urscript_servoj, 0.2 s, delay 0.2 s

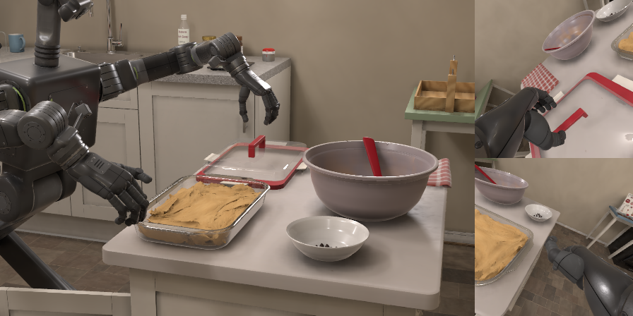R joints 110 73 -91 88 -77 59 -169, 565 -387 114, -4 29 -96, 99 13 0, 0, tips 64 89 69, 21 63 107, 5 83 120, -12 78 114, -27 67 100. L joints 122 75 -95 114 77 -74 42, 503 342 141, 0 0 -100, -100 -1 0, 52, tips 16 -16 124, 21 -82 125, 4 -84 125, -12 -85 122, -28 -87 109. Torso joints 174. Base. Camera 1304 -1358 573, -43 86 -28, 89 45 0
servoj([1.9208, 1.2686, -1.5905, 1.5278, -1.3424, 1.0365, -2.9486]) # right
rq_move(255) # right
set_thumb([0.064, 0.089, 0.069]) # right
set_index([0.021, 0.063, 0.107]) # right
set_middle([0.005, 0.083, 0.120]) # right
set_ring([-0.012, 0.078, 0.114]) # right
set_little([-0.027, 0.067, 0.100]) # right
servoj([2.1243, 1.3020, -1.6568, 1.9933, 1.3511, -1.2913, 0.7329]) # left
rq_move(117) # left
set_thumb([0.016, -0.016, 0.124]) # left
set_index([0.021, -0.082, 0.125]) # left
set_middle([0.004, -0.084, 0.125]) # left
set_ring([-0.012, -0.085, 0.122]) # left
set_little([-0.028, -0.087, 0.109]) # left
set_torso([0.174])
set_base([0.000, 0.000, 0.0000])

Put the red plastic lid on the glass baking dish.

servoj([1.9218, 1.2688, -1.5899, 1.5279, -1.3436, 1.0387, -2.9463]) # right
set_index([0.021, 0.067, 0.114]) # right
set_middle([0.004, 0.091, 0.124]) # right
set_ring([-0.012, 0.084, 0.119]) # right
set_little([-0.025, 0.073, 0.104]) # right
servoj([2.1042, 1.3157, -1.7527, 2.0268, 1.2783, -1.1944, 0.7830]) # left
rq_move(96) # left
set_thumb([0.015, -0.009, 0.124]) # left
set_index([0.021, -0.083, 0.125]) # left
set_middle([0.004, -0.085, 0.125]) # left
